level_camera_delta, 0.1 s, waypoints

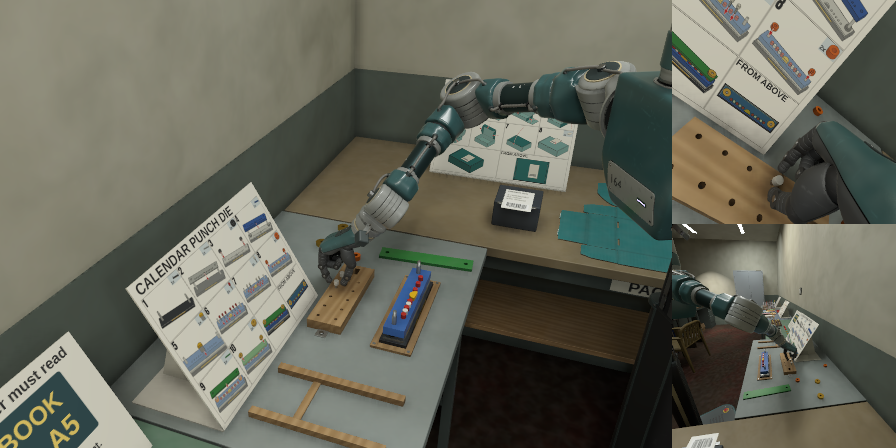R -1 786 1147, 0 100 -1, -93 0 36, 9, tips 15 30 124, 15 64 126, 6 43 74, -10 40 66, -22 39 59. Base. Camera 1632, 0 49 87, 100 0 0

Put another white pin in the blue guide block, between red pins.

R500501500500499500495t500505500i500494500m500500499r500500499l501499499 B500500500
